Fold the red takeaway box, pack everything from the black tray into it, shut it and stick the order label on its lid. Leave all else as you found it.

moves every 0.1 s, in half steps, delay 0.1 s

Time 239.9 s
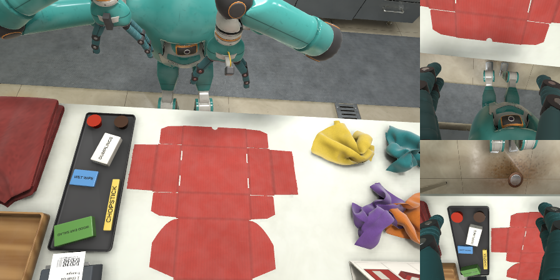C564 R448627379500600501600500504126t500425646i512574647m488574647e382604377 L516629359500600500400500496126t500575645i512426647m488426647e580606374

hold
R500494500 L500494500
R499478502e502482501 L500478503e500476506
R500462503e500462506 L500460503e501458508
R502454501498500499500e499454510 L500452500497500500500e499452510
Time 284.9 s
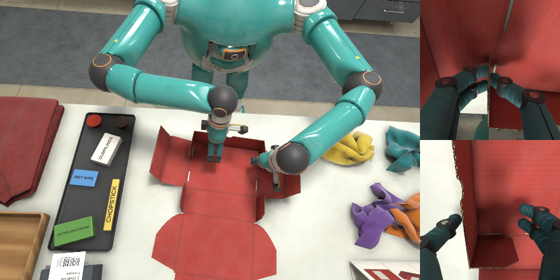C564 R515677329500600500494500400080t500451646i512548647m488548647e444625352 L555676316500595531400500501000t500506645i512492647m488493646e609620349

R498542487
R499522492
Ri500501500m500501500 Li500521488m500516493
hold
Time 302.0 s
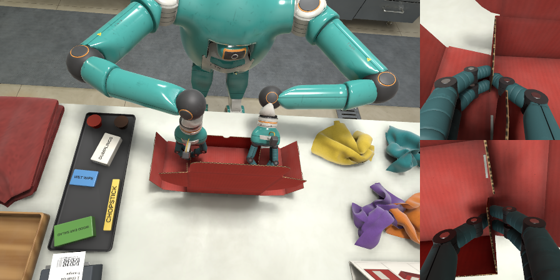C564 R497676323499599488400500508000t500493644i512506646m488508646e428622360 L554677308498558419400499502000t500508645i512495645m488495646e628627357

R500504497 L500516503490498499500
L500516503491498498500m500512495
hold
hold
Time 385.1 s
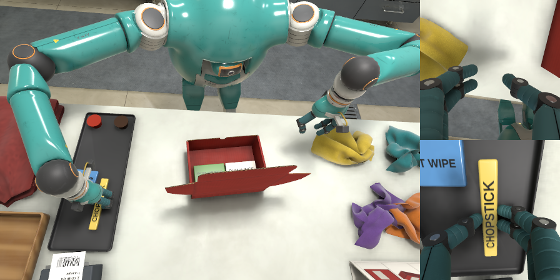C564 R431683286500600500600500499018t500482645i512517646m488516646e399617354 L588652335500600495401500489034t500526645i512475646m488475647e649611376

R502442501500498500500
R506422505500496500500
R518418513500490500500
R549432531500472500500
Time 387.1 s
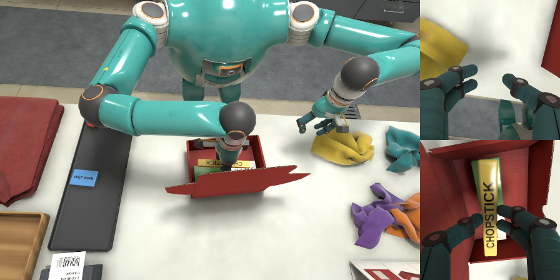C564 R524658309500600500489500599018t500482645i512517646m488516646e452614323 L588652335500600495401500489034t500526645i512475646m488475647e649611376

hold
hold
hold
R500524500
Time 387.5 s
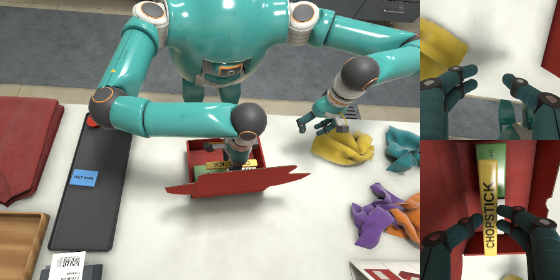C564 R526658309500600500487500599018t500482645i512517646m488516646e453614323 L588652336500600495401500489034t500526645i512475646m488475647e649611376

R500548503500502500500
R499558502
R500558500
R501556498
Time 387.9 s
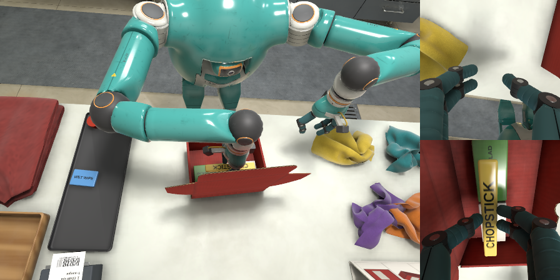C564 R525668309500600500488500599018t500482645i512517646m488516646e452621322 L588652335500600495401500489034t500526645i512475646m488475647e649611376

R500546500
R500526500
hold
hold
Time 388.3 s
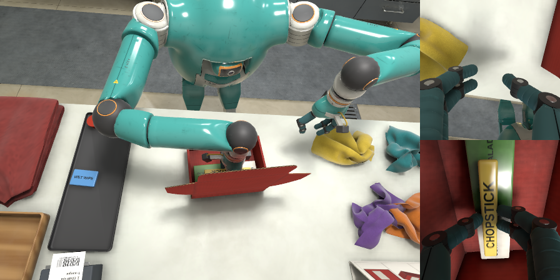C564 R526676309500600500488500599018t500482645i512517646m488516646e451624322 L588652335500600495401500489034t500526645i512475646m488475647e649611376

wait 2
Rt500506498i500496499m500495498
Rt500502500i500498500m500498500
Rt500499500i500501500m500501500
Rt500498500i500502500m500502500
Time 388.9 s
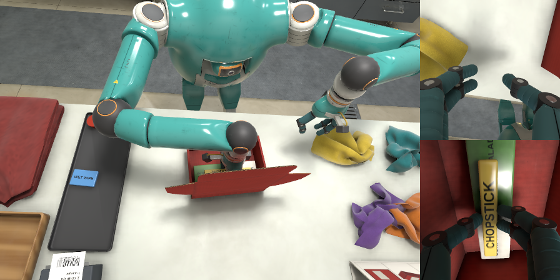C564 R526676309500600500488500599020t500481645i512518646m488517647e451624322 L588652335500600495401500489034t500526645i512475646m488475647e649611376

Rt500497500i500503500m500503500
Rt500496500i500504500m500504500
Rt500496500i500504500m500506500
Ri500504500
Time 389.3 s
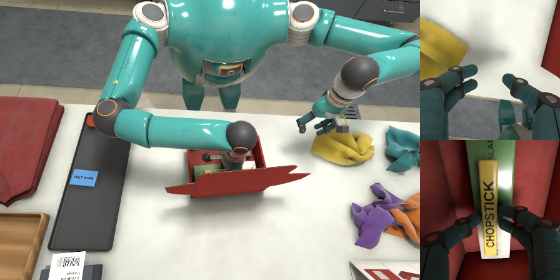C564 R526676309500600500488500599028t500477645i512522646m488521647e451624322 L588652335500600495401500489034t500526645i512475646m488475647e649611376

Rt500498500
hold
R500496500
R500470500
R497440503
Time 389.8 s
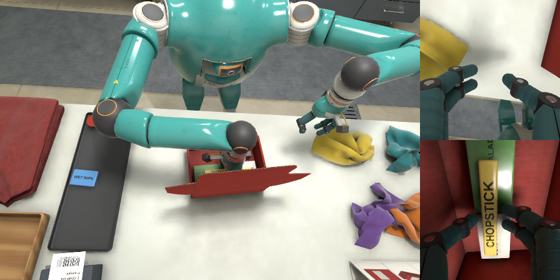C564 R526675310500600500488500599032t500475645i512524646m488524647e452623322 L588652335500600495401500489034t500526645i512475646m488475647e649611376

R482418511
R459412518500494500500
R422440518500462500500
R393474512499428502500
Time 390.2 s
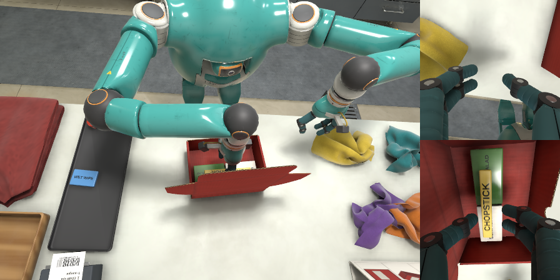C564 R516657312501600499476501597033t500475645i512524646m488524647e443615324 L588652336500600495401500489034t500526645i512475646m488475647e650611376

R382494503500406503500
R388496496500398503500
R393496493499396502500e408496550
R396496493499398502500e419498552
